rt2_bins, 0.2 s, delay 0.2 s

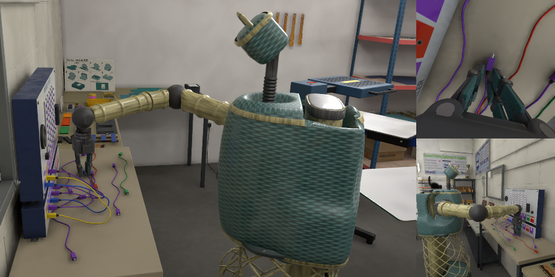R 786 -168 25, 4 -5 -100, -78 -63 0, 19. Base. Camera 46 1353 694, 14 -95 -30, -99 -16 5

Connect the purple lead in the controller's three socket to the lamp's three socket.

0 128 128 128 128 128 128 255 128 128 128
